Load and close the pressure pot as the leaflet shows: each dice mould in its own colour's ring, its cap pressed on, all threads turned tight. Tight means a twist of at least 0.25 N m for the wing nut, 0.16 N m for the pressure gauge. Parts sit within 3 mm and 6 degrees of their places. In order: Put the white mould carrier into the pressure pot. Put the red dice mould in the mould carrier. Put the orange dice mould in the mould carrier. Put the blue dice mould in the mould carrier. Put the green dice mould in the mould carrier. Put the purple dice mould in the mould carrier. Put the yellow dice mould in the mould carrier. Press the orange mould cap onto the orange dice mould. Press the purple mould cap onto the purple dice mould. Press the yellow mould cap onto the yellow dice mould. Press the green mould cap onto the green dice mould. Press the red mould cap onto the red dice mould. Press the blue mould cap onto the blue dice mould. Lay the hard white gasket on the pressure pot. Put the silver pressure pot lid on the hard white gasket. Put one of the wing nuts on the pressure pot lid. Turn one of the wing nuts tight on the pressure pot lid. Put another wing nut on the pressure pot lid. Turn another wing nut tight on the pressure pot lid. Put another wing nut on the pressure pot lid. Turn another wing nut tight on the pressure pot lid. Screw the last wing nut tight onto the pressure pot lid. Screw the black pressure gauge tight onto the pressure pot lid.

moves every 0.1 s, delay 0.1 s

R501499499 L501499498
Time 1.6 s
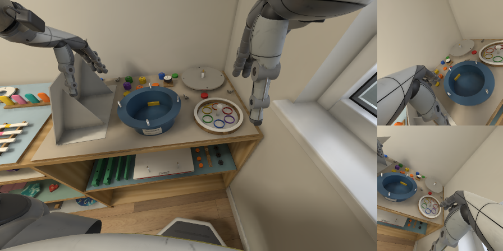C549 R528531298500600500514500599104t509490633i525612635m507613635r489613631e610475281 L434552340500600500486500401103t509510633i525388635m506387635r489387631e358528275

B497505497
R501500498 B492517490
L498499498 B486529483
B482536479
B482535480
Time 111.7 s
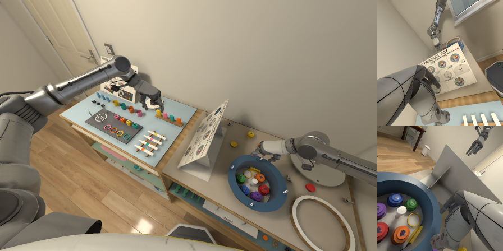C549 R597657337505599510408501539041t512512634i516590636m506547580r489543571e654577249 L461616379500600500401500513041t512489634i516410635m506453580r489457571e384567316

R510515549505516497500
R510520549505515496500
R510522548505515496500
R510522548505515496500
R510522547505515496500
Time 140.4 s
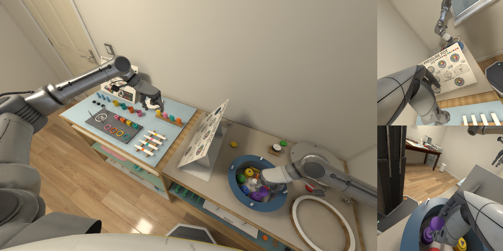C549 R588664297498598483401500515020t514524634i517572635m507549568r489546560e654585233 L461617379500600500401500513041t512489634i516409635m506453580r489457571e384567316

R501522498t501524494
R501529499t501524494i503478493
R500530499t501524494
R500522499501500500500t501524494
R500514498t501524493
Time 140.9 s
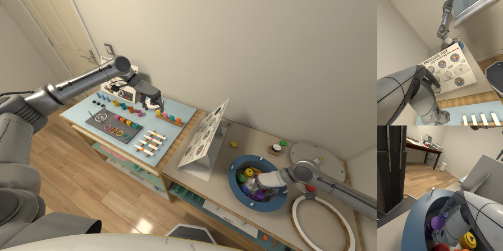C549 R588677297497598483401500515020t514524634i517572635m507549568r489546560e650592233 L461617379500600500401500513041t512489634i516409635m506453580r489457571e384567316

R500510498t501524493
R500508499t501524493
R500505499t501524494
Rt501525494
Rt501525494
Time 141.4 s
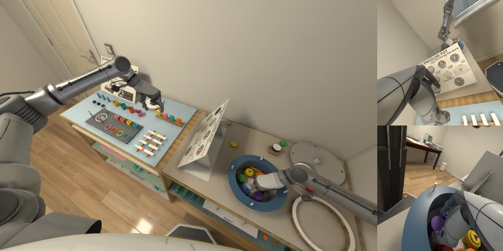C549 R588681297497599483401500515022t514523634i518573636m507549568r489546560e649595234 L461617380500600500401500513041t512489634i516410635m506453580r489457571e384567317

Rt501525493
Rt502525493
Rt502525494
R500500499t502525494
Rt502525494
Rt502526494
Rt502526494
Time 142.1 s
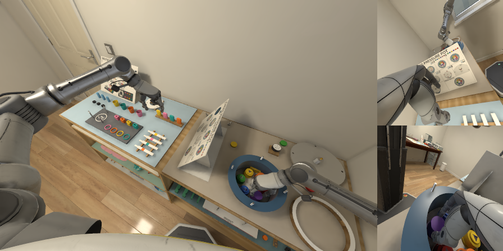C549 R588680297497599483401500515023t514522634i518573636m507549568r489546560e649595233 L461617380500600500401500513041t512489634i516410635m506453580r489457571e384568317

R500499499t502526494
Rt502526493
Rt502526493
Rt502526493
Rt502526493
Rt503526493
Rt503526493
Rt503526493
Rt503526494
Rt502514497i501487496
Rt500501500i500499500
Rt500499500i500501500
hold
Rt500499500
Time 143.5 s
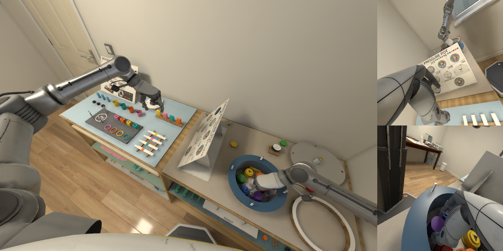C549 R588680297497599483401500515026t514520634i517576636m507549568r489546560e649594233 L461617379500600500401500513041t512489634i516410635m506453580r489457571e384567316

Ri500501500
Rt499496500i500504500
Rt499495500i500510500m500499505r500498505
Rt499497500i499507500m500499506
Rt500500499m500500506r500499506
Rt500502500m500500506r500499506
Rm500500506r500499505
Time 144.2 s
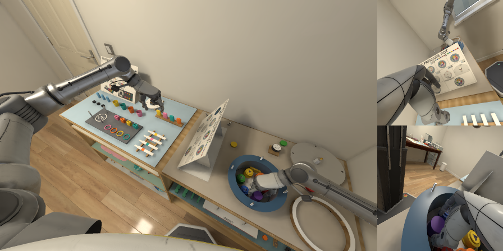C549 R588680297497599483401500515034t513516634i517584636m507548574r489544566e649594233 L461617379500600500401500513041t512489634i516410635m506453580r489457571e384567316

hold
Rr500500502
Rr500500501
R500495499t500497500i500503500
R500486499t499494500i500507500
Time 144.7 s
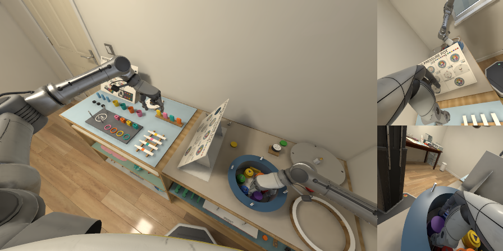C549 R588680297497599483401500515032t513517634i516584636m507548580r489543571e649594233 L461617379500600500401500513041t512489634i516410635m506453580r489457571e384567316

R500477505501501500500t499494500
R498471518503504499500
R496472530505507499500
R494479540507510499500
R493487545508511498500
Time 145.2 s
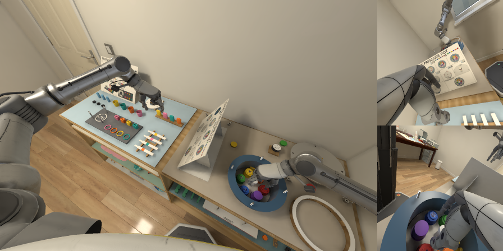C549 R587667307498599489403500523042t512511634i516591636m507548580r489543571e651590235 L461617379500600500401500513041t512489634i516410635m506453580r489457571e384567317

R493488547508510498500
R493490547509510497500
R493494547509511497500
R493498547509511497500
R492499548509511496500
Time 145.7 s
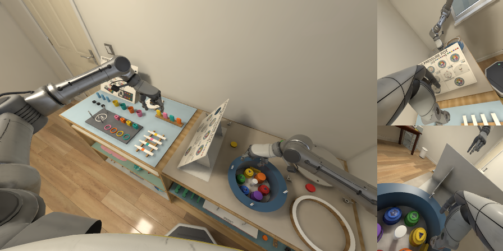C549 R584663334501600503409500542042t512511634i516591636m507548580r489543571e646596245 L461617379500600500401500513041t512489634i516410635m506453580r489457571e384567316

R492501546508511495500
R492507544508510495500
R493516541507509496500
R494525538507509496500
R494531535507508495500
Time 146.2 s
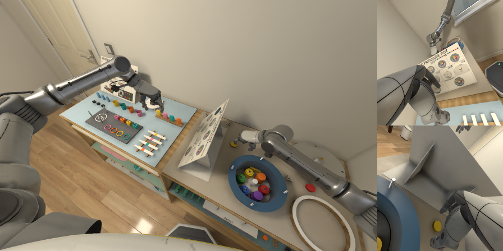C549 R580668359510598514418500558042t512511634i516591636m507548580r489543571e634608258 L461617379500600500401500513041t512489634i516410635m506453580r489457571e384567316

R494533533506508495500
R495530529506507496500
R496523522505505496500
R497514514503504497500
R498506505
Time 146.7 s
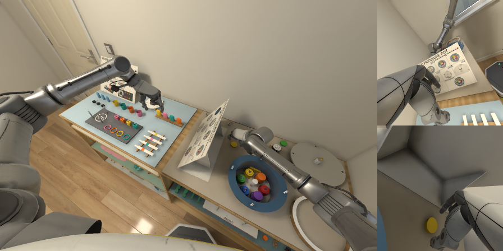C549 R578683375519596520426500567042t512511634i516591636m507548580r489543571e618618267 L461617379500600500401500513041t512489634i516409635m506453580r489457571e384567316

hold
R501500498
hold
hold
hold
hold
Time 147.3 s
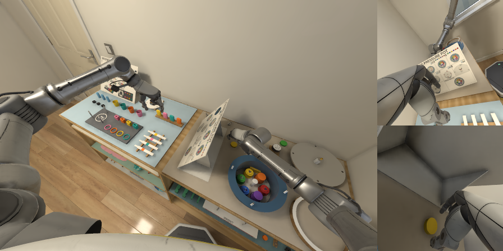C549 R578684376520596521427500568042t512511634i516591636m507548580r489543571e616620268 L461617379500600500401500513041t512489634i516410635m506453580r489457571e384567316

hold
hold
R501499499
R502499499
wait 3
R501506500t501504500i500498500
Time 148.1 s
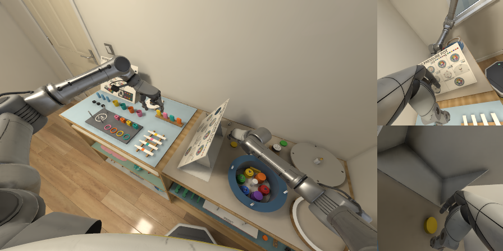C549 R578684376520596521427500568042t512511634i516591636m507548580r489543571e616620268 L461617379500600500401500513041t512489634i516410635m506453580r489457571e384567316

R501514501501500500500t501507500i500495500
R501516500t502510500i500492500
R501513499t502509500i500490500
R500507499t501507500i500489500
Rt501507500i500494499
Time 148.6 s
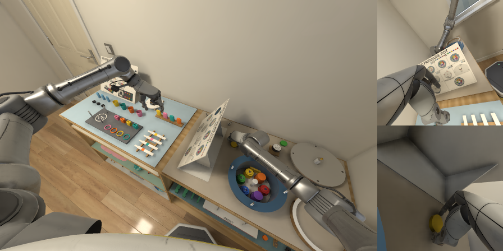C549 R579690377520596522427500568026t514522634i516581636m507548580r489543571e613621268 L461617379500600500401500513041t512489634i516410635m506453580r489457571e384567316

Rt501507500i500493499
Rt500502499i501493499
Rt500510497i502484497m500499498r500500498
Rt501519494i503475493m500500496r500500497
Rt501522494i503475493r500500497
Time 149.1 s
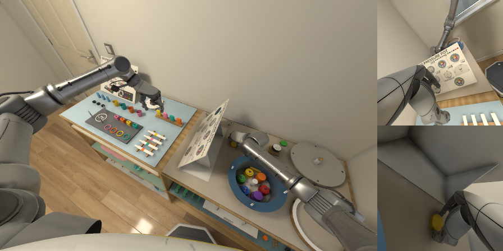C549 R579691377520596522427500568021t514525634i516576635m507547578r489543570e613621268 L461617379500600500401500513041t512489634i516409635m506453580r489457571e384567316

R501499498t502523494i504475493m500500497r500500497
R501497498t502523494i504476493m500500497r500500497
R501485496t501523494m500500497r500500497
R501472492500498500500t502524493i503478493m500500497r500501497
R503465481500492500500t502524493m500500497r500501497
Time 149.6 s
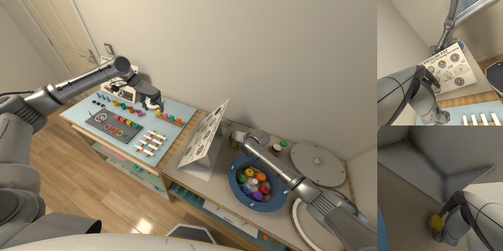C549 R579686376520595522427500568019t514525634i517573635m507548573r489544565e614621267 L461617379500600500401500513041t512489634i516410635m506453580r489457571e384567316

R506465469500485500500t502523493m500500497r500501497
R508467460499482500500t501523494m500500497r500501497
R509470456499481501500t502523494m500501498
R509472455499480501500t502523494m500501498r500501499e538465481
R509474456499480501500t502523494i502478493r500501499
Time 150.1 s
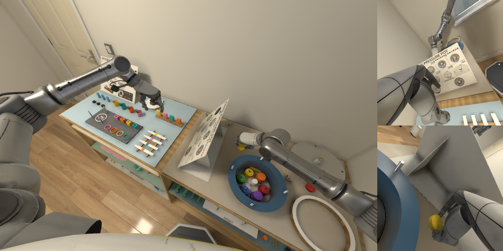C549 R582669358514595528410500544019t515526634i518574635m507548568r489545561e634608258 L461617379500600500401500513041t512489634i516410635m506453580r489457571e384567316

R508483456498481501500t502523493
R508493456498481501500t502523493
R508499457499480500500t502523493
R508501458499481500500t502523493
R507501466499485501500t502523494
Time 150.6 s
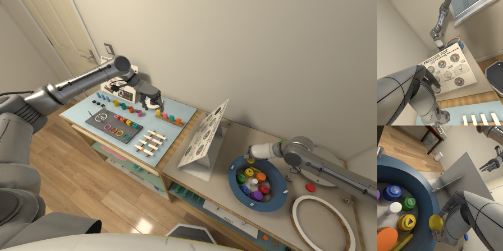C549 R586663332503595531400501506019t515526633i517574635m507549567r489546560e651588245 L461616379500600500401500513041t512489634i516409635m506453580r489457571e384567316

R505501475499489501500t502523494
R502500487t502523494
R500500495499498500500t502523493
Rt502523493
R499499499499500500500t502523493
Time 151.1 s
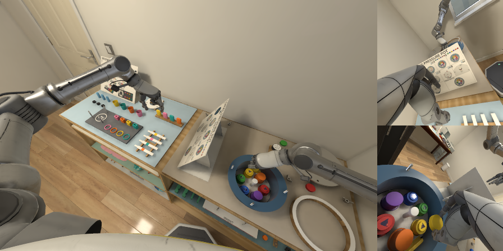C549 R588664326499595530400500496019t515526634i517574635m507549567r489546560e653584243 L461616379500600500401500513041t512489634i516410635m506453580r489457571e384567316

Rt502523493
Rt502523493
Rt502523494
Rt502522494
Rt502523493
Rt502523493
Rt502523493
Rt502523493
Rt502523493
R499500499t502523494
Rt502522494
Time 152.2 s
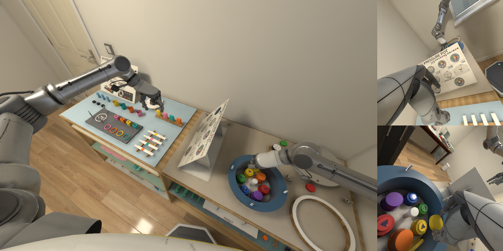C549 R588664326499596529400500496019t515526633i517574635m507549567r489546560e653584243 L461616379500600500401500513041t512489634i516410635m506453580r489457571e384567316

Rt502523493
Rt502523493
Rt502523493
R500505500t502523493
R500516501t502523493
R500526501t502523494
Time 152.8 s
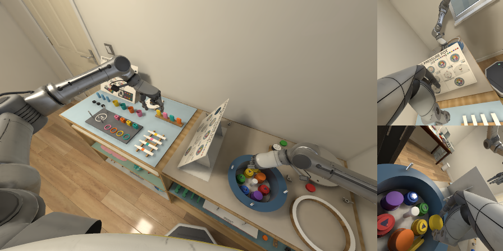C549 R587666326499596529400500496019t515526633i517574635m507549567r489546560e652585243 L461616379500600500401500513041t512489634i516409635m506453580r489457571e384567316

R500530501t502523494
R500526500501500500500t502523493
R499517498t502523493
R499511498t502523493
R500509499500500500500t502523493
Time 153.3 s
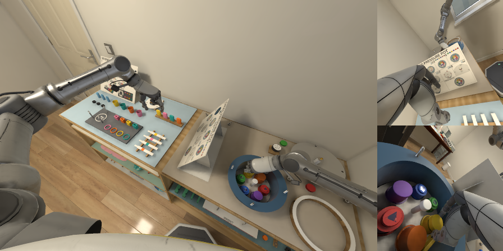C549 R587680327498595530400499496020t514525634i516574635m507549567r489546560e648594244 L461616379500600500401500513041t512489634i516409635m506453580r489457571e384567316

R500507499t502524493
Rt502523494
Rt502523494
Rt502523494
Rt502524494
Rt502524494
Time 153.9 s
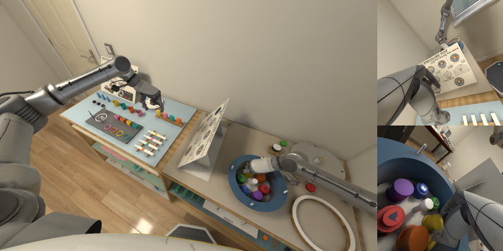C549 R587681327498595530400499496021t514524634i516575635m507549567r489546560e648595245 L461617379500600500401500513041t512489634i516410635m506453580r489457571e384567317

Rt502524494
R500499499500500500500t502524494
Rt502524494
Rt502525493
Rt502525493
R500499499t502525493
Rt502525493
Rt502525493
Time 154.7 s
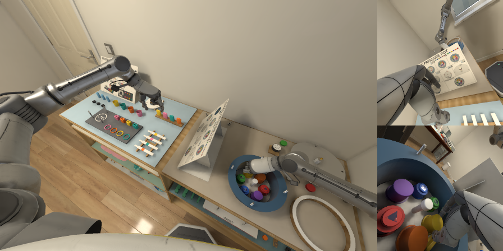C549 R587680327498595530400499496021t514524634i516575635m507549567r489546560e648594245 L461616379500600500401500513041t512489634i516409635m506453580r489457571e384567316

Rt502525493
Rt502525493
Rt501513498i502488498
Rt500499500i500499500
Ri500501500
hold
Rt500500499
Rt500499500i500501500
Rt499496500i500505500m500500501r500500501
Rt499494500i500507499m500499506r500498505
Rt499497501i500505500m500498508r500497507
Rt500499500m499498508r500498507
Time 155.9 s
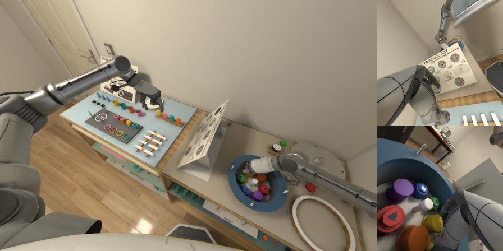C549 R587680327498595530400499496030t513518634i516582635m507548570r489546562e648594244 L461616379500600500401500513041t512489634i516409635m506453580r489457571e384567316

Rt500501500m499500506r500499506
Rm500501504r500500504
hold
Rm500500501
Rm500500501
